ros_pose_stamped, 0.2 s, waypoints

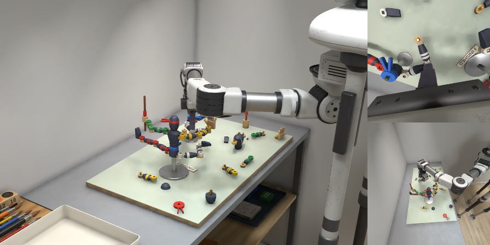R 768 3 122, 0 -1 -100, -71 71 0, 0. Base. Camera -317 1373 866, 59 -71 -38, -77 -64 1
pose: {position: {x: 0.7684, y: 0.0032, z: 0.1222}, orientation: {x: 0.382, y: -0.924, z: 0.002, w: 0.003}}
gripper: {position: 0.0000}
base: {forward: 0.0000, left: 0.0000, turn_left: 0.000}

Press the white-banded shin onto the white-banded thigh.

pose: {position: {x: 0.7686, y: 0.0033, z: 0.1440}, orientation: {x: 0.382, y: -0.924, z: 0.000, w: 0.005}}
gripper: {position: 0.0360}
base: {forward: -0.0001, left: 0.0001, turn_left: 0.000}
